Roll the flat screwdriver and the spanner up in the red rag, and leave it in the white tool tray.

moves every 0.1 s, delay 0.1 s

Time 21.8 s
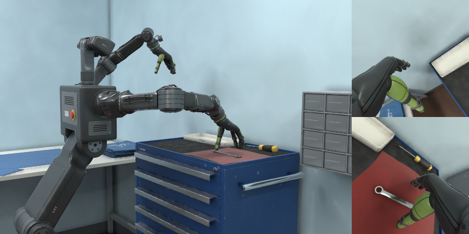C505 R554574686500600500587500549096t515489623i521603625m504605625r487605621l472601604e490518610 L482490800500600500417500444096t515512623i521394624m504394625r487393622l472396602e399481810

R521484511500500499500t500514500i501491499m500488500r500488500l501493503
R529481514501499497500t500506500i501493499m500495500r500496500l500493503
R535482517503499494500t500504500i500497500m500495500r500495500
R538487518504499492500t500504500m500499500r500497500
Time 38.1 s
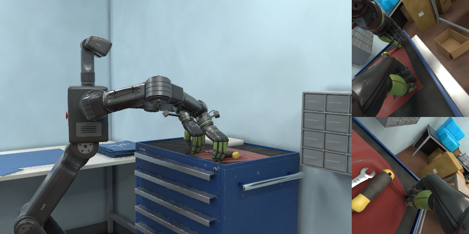C505 R541580651501600501570500428000t514540626i522552626m504551627r487547622l472550610e479510609 L514580687500600500444500583000t515462625i521447625m504451626r487452622l473450609e464532774

Rt503522492i498487495m501493497 Lt500491499i500505499r500501500
Ri499487495 Lt501490497m500503499
Lt502484494i499507497m500505497
Lt502478492i498511496m500506497
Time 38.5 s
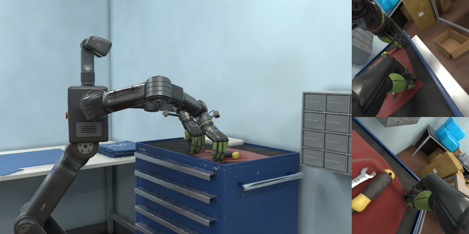C505 R541580651501600501570500428000t514540626i522551626m504550626r487547622l472549610e479510609 L514580687500600500444500583000t514459626i522450626m504452626r487453622l472451609e464532774

Lt502480493m501505497
R499498501 L499498501
R500494501 L500494502
R500489501 L501489502
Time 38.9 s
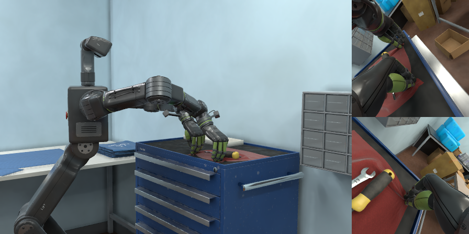C505 R541580651500600501570500428000t514540626i523550625m504550626r487547622l472549610e479509609 L514580687500600500444500583000t514455625i521449626m504453625r488453622l472451609e464532774

R500485502 L500485502
R499484502 L499485502
R500486502 L499487502
R500491502 L500491502
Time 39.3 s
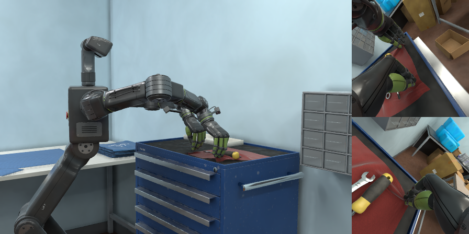C505 R541575652500600501570500428000t514540626i523549625m504551627r487547622l472549610e479508609 L515575687500600500444500583000t514455625i521449626m504453625r488453622l472451609e465530774

Lt501502500i500501500m500496500r500496500l500496500
hold
hold
Lt501499499i500502499
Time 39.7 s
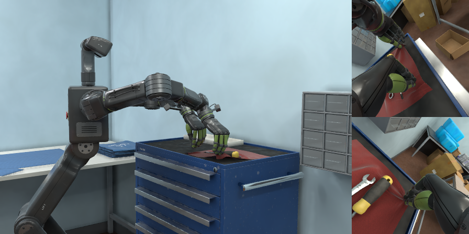C505 R542573652500600501570500428000t514540626i523549625m504551627r487547622l472549610e479507609 L515573688500600500444500583000t515457625i521448626m504451625r488450622l472448609e465529774

Lt501498499
Lt501497499
Li500499500m500501500
hold
Lt501497499
hold
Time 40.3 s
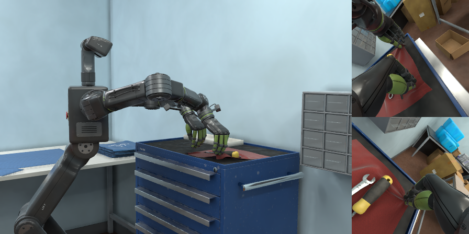C505 R542573652500600501570500428000t514540626i523549625m504551627r487547622l472549610e479507609 L515573688500600500444500583000t513460625i521451625m504450625r487449622l472447609e465529774

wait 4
Li501498501
hold
hold
Lt501497499
Lt501497499
Lt501497499i499501499
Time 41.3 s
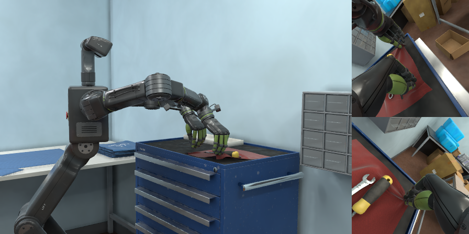C505 R542573652500600501570500428000t514540626i523549625m504551627r487547622l472549610e479507609 L515573688500600500444500583000t514459625i522449626m504450626r487449622l472447609e465529774

hold
hold
Li500499500
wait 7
Lt501497499
Li501498501
hold
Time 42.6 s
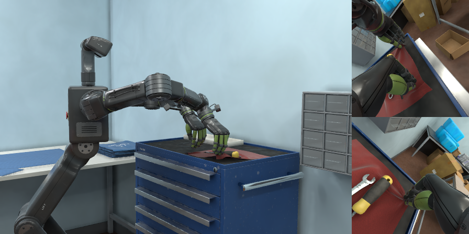C505 R542573652500600501570500428000t514540626i523549625m504551627r487547622l472549610e479507609 L515573688500600500444500583000t513460625i521451625m504450626r487449622l472447609e465529774

hold
Lt501496499
Li500501499
hold
hold
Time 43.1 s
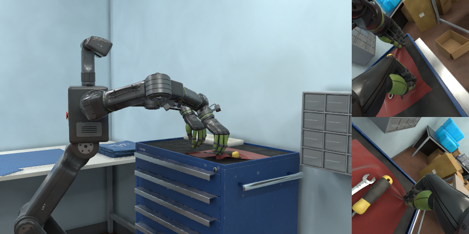C505 R542573652500600501570500428000t514540626i523549625m504551627r487547622l472549610e479507609 L515573688500600500444500583000t514459624i522450625m504450626r487449622l472447609e465529774

Lt501497499i500499500
hold
Li500498500
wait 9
Lt500497499
hold
hold
Lt501497499
hold
hold
Lt501496499
hold
hold
Lt501497499
hold
hold
Lt501496499
hold
hold
Lt501497499
hold
hold
Lt501496499
hold
hold
hold
Lt501497499
hold
hold
hold
hold
hold
L495499499t501498499i501496500m500499499r500498500l500499500
L491499498500499500500t500506500i501489502m500492500r500492500l499493500
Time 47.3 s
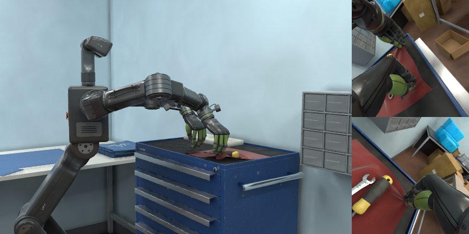C505 R542573652500600501570500428000t514540626i523549625m504551627r487547622l472549610e479507609 L515573688500600500444500583000t513460624i522451625m504450625r487449622l472447609e465529774

L490498498t500515500i502483501m500485500r500484500l499486500
L491498499t501516500i501481500m500488499r500487500l499486500
L494499500i499486499m500489500r500491500l501490500
Li499493499r500495500l501494500
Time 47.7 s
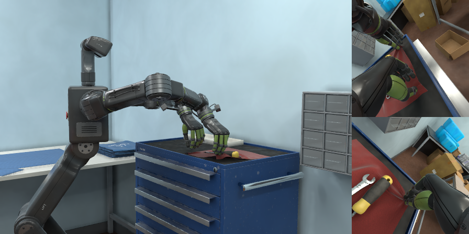C505 R542573652500600501570500428000t514540626i523549625m504551627r487547622l472549610e479507609 L512573686500600500443500582023t514474624i523434626m504436624r487434622l471433609e464528775

hold
L498499500i499500499
L498499500t500499500
Li499501500
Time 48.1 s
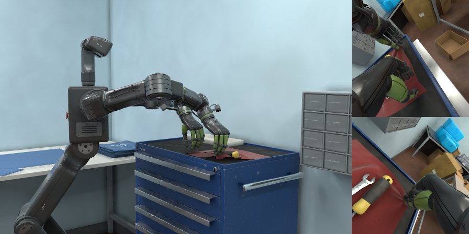C505 R542573652500600501570500428000t514540626i523549625m504551627r487547622l472549610e479507609 L511573686500600500443500582031t514477624i521430625m504431625r487431622l472429610e464528775

L499500501
L502506503
L505512505
L504513505501500499500
L502510503
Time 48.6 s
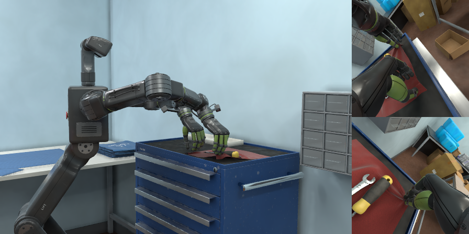C505 R542573652500600501570500428000t514540626i523549625m504551627r487547622l472549610e479507609 L513576687500600500443500582029t515475624i521431625m504431625r487431622l472429610e464530775

L500507501
L498504500
L498502500
L499502501
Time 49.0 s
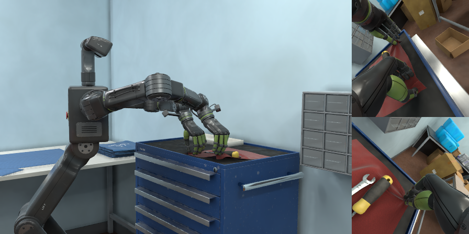C505 R542573652500600501570500428000t514540626i523549625m504551627r487547622l472549610e479507609 L514580688500600501443500582029t515475624i521431625m504431625r487431622l472429610e464532775

L499503501
L498503502
L498503502
Li501499500
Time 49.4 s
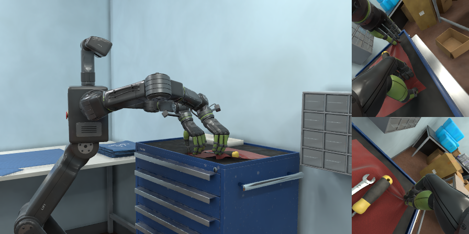C505 R542573652500600501570500428000t514540626i523549625m504551627r487547622l472549610e479507609 L514580687501600500443501582029t515475624i521432625m504431625r487431622l472429610e464533775

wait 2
L499503501t500496500i500503500m500505500r500506500l500505500
L500502500
L500502499m500505500r500506500l500506500
L500501498t500497500i500503500m500505500r500506500l500506500
